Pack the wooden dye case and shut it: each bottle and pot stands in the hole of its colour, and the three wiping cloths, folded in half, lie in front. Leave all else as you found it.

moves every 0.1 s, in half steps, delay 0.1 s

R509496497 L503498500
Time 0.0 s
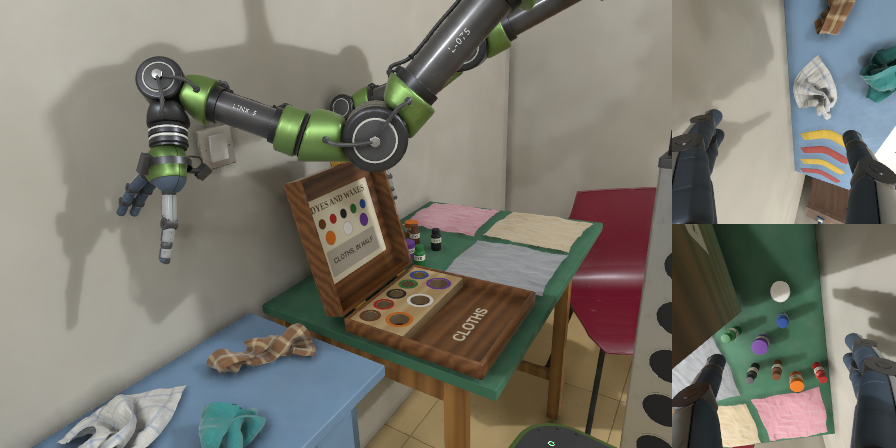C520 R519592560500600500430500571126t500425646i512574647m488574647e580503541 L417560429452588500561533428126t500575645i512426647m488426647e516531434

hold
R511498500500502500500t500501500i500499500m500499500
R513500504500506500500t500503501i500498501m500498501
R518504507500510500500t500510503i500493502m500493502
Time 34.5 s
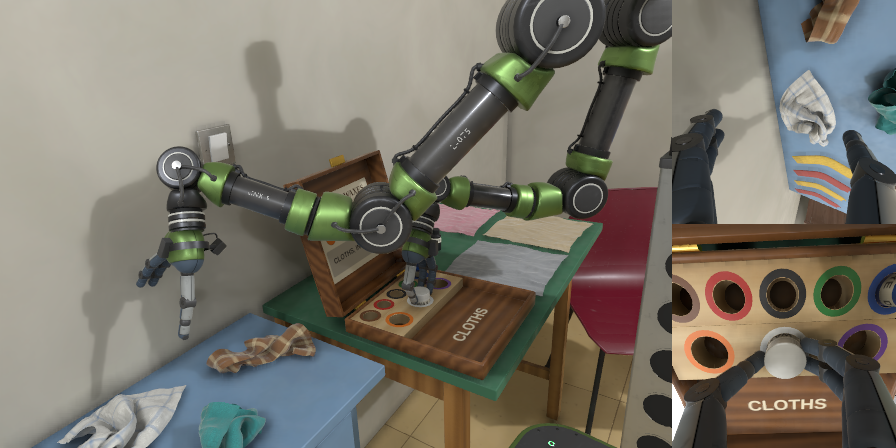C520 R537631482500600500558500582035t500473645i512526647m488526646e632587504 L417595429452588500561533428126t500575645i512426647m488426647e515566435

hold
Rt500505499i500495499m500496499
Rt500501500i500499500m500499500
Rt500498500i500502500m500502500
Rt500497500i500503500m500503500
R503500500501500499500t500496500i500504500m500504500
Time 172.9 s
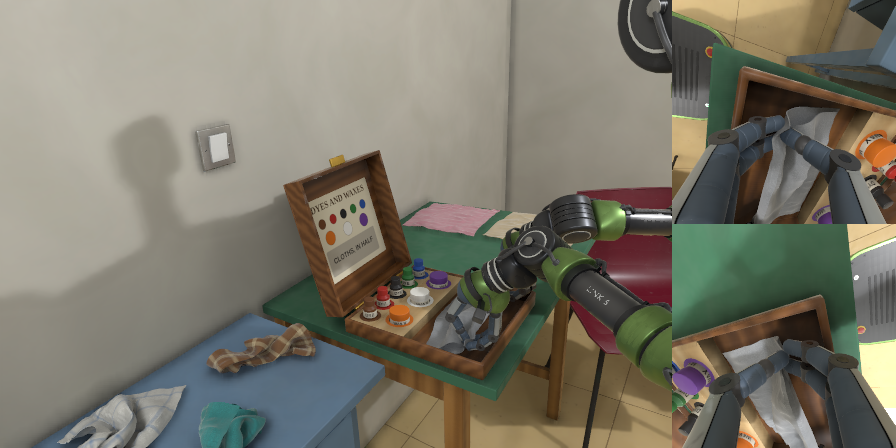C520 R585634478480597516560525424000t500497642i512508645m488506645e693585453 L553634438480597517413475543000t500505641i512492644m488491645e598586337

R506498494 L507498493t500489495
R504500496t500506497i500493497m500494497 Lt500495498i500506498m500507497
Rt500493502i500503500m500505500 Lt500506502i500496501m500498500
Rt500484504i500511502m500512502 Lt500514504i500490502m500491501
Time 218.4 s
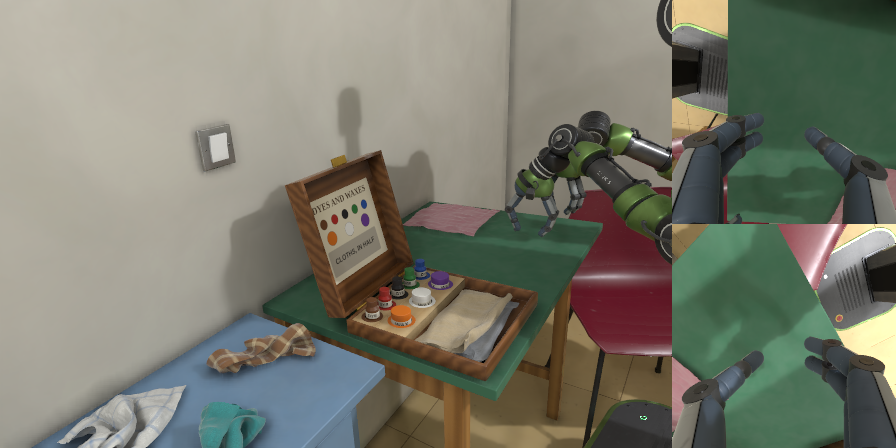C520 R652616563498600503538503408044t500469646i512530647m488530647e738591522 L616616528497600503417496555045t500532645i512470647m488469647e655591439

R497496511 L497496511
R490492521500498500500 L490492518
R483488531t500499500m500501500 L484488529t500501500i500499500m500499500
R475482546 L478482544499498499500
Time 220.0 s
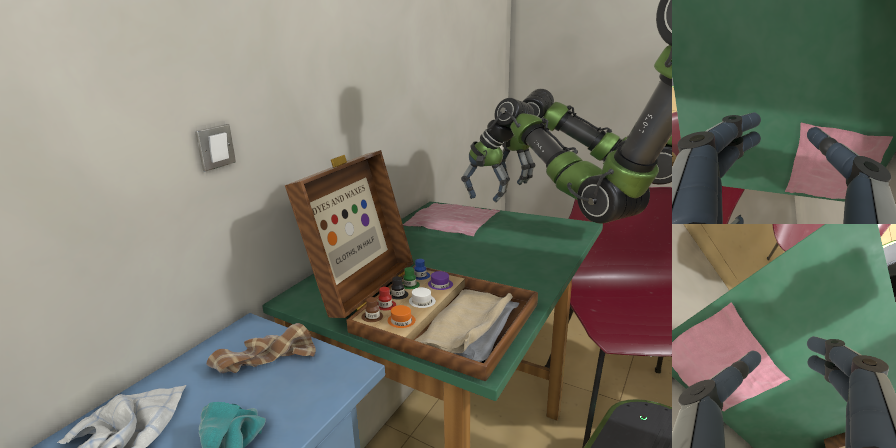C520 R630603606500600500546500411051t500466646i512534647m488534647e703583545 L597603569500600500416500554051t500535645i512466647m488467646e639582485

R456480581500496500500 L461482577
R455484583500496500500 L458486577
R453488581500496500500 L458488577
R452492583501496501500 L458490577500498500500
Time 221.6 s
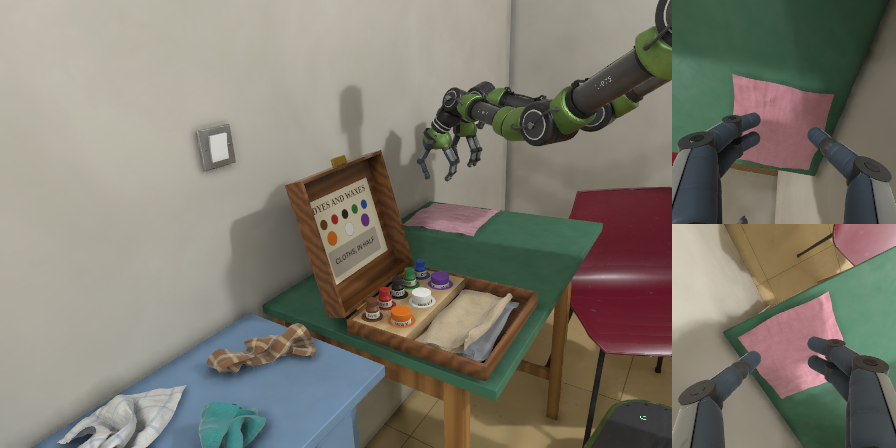C520 R606598649500600500552500415051t500466646i512534647m488534647e678554575 L574598610500600499415500552052t500535645i512466647m488466646e623548521

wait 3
L501498496
R500496494 L500496494
hold
hold
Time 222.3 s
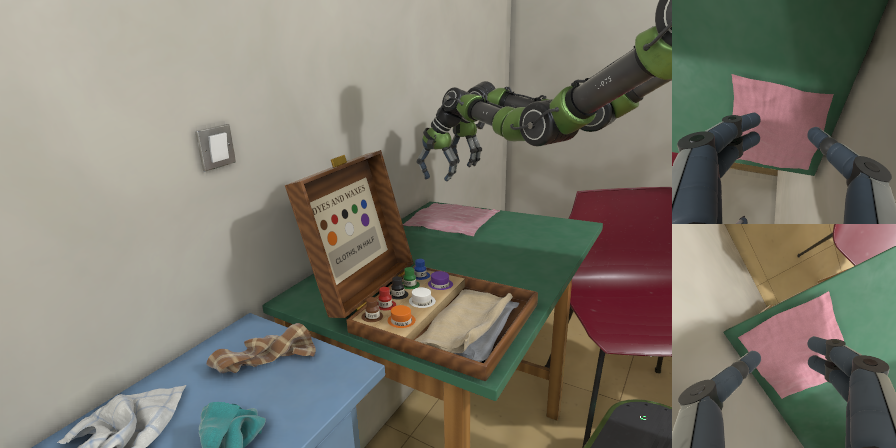C520 R605598649500600500552500415051t500466646i512534647m488534647e678554575 L574598610500600500415500552052t500535645i512466647m488466646e623548520

hold
hold
R501502499 L501502496
R501514499e496508504 L501514496e497510503
R501530499e496526504 L501532496e497528503
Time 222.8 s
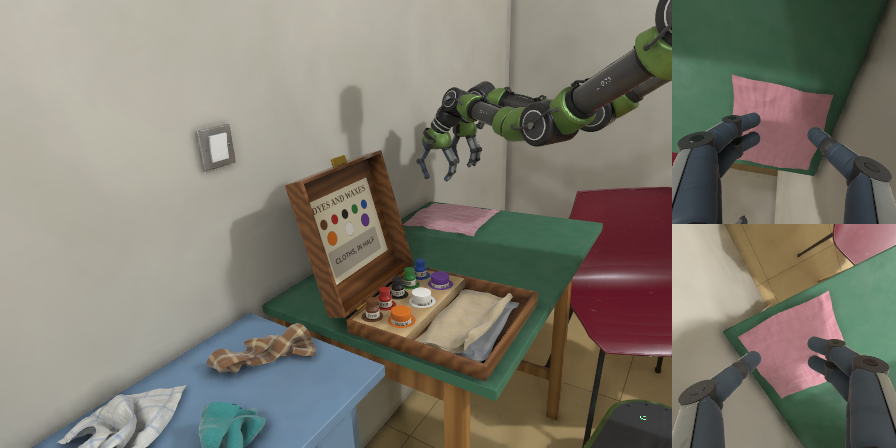C520 R605599649500600500552500415051t500466646i512534647m488534647e678554575 L574599610500600500415500552052t500535645i512466647m488466646e623549520

R501548496e497542503 L500550497e497542503
R500562497e497548503 L501562499e497546503
R500562497e497548503 L501562499e497546503
R501556499e497548503 L501556499e497548503
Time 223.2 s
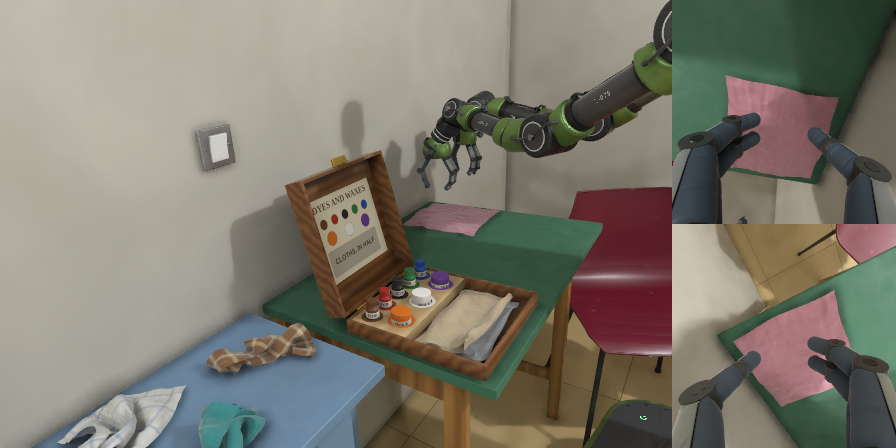C520 R605609649500600500552500415051t500466646i512534647m488534647e678563575 L574609610500600500415500552052t500535645i512466647m488466646e623557520

R503552497e497548503 L501552496e497550503
R503550497e497548503 L501550496e497548503
R501550496e497546503 L501548496e497546503
R500546497e496544504 L500546497e497544503
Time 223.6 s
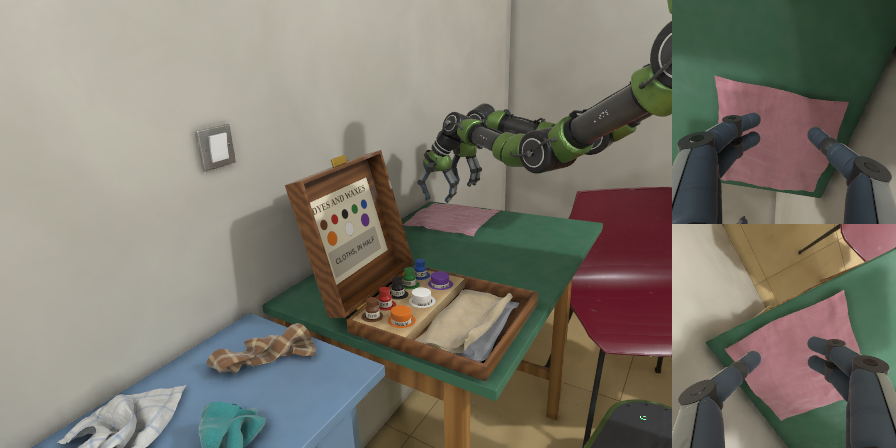C520 R606618649500600500552500415051t500466646i512534647m488534647e678572575 L574618610500600500415500552052t500535645i512466647m488466646e623567520

R500538497e496544504 L500538497e496544504
R501522499e496530504 L500524497e496532504
hold
hold
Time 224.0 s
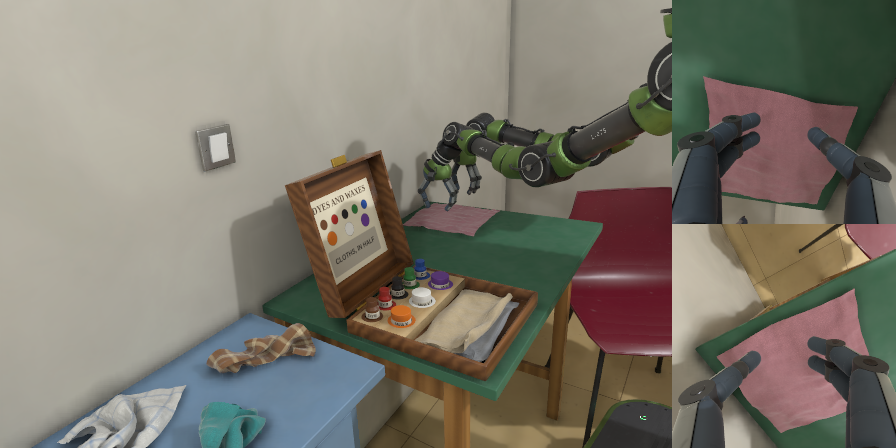C520 R605623649500600500552500415051t500466646i512534647m488534647e678579575 L574623610500600500415500552052t500535645i512466647m488466646e623574520

R501498496
hold
hold
hold
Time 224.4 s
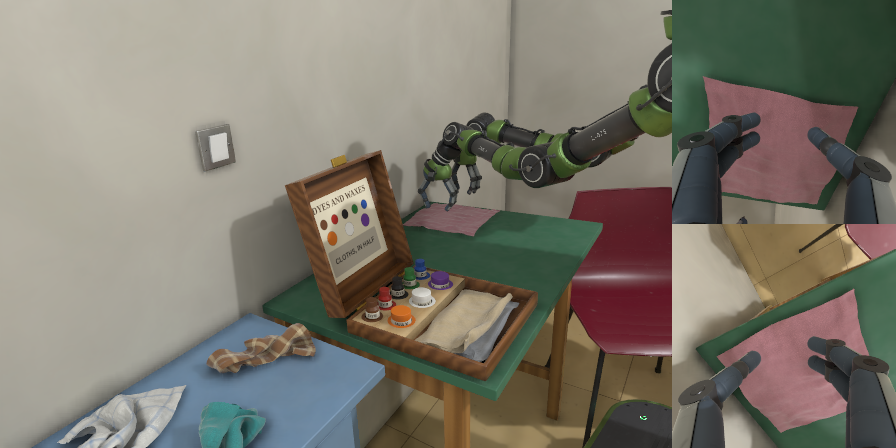C520 R606623649500600500552500415051t500466646i512534647m488534647e678579575 L574623610500600500415500552052t500535645i512466647m488466646e623573520

R500504497 L500502497
R500510497 L501508496
R500522497499500499500 L502522493499500499500
R499534499 L502534490
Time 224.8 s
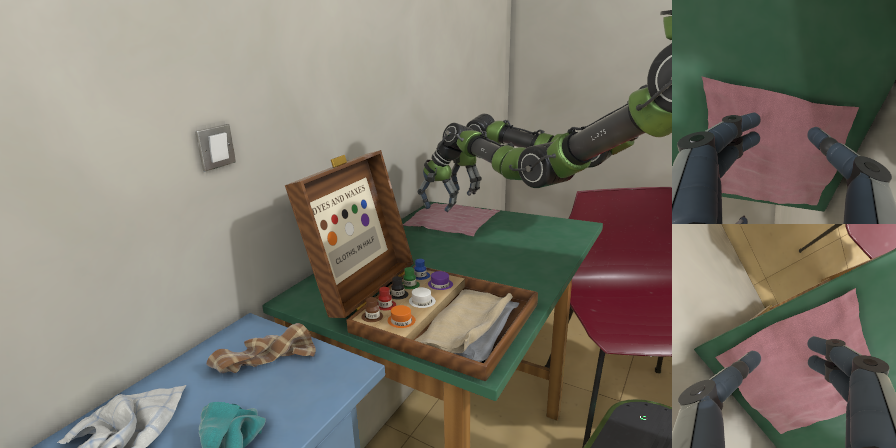C520 R605625649500600499552500415051t500466646i512534647m488534647e678579575 L574625609500600499415500552052t500535645i512466647m488466646e623574520

R496546499497500497500 L500546489499500496500
R496552499496500499500 L500552489499500496500
R496550496496500499500 L500552489499500496500
R497546497 L500546489
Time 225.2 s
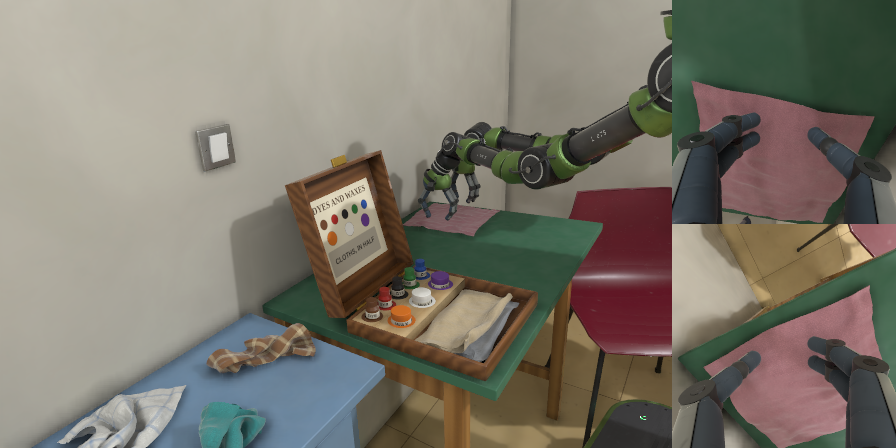C520 R605633649501600497552497415051t500466646i512534647m488534647e677577576 L574633608502600498415503552052t500535645i512466647m488466646e622574520

R500534497499500499500 L502534490
R500524497 L502524493
R500514497 L501516496
R500510497 L500512497
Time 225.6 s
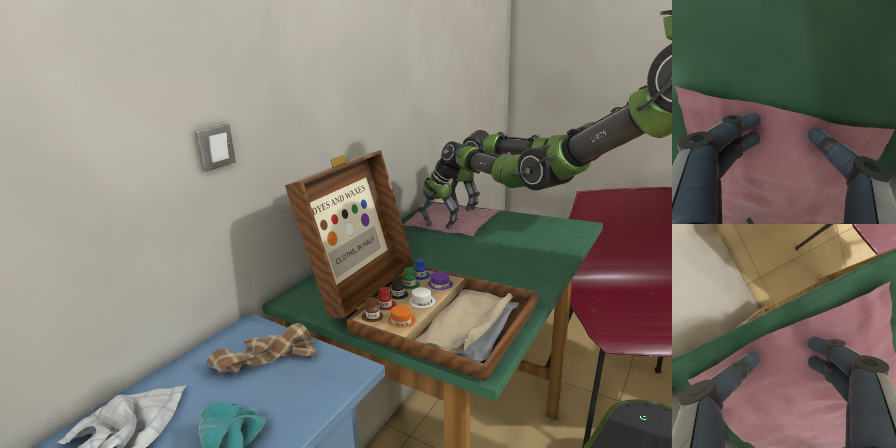C520 R604639649502600496552496415051t500466646i512534647m488534647e676575576 L574639607503600498415504552052t500535645i512466647m488466646e622574520

R503508497 L500508497
R503510497t500499500 L501508496
Rt500498500 L503508497499500499500
R503510497 L503510497
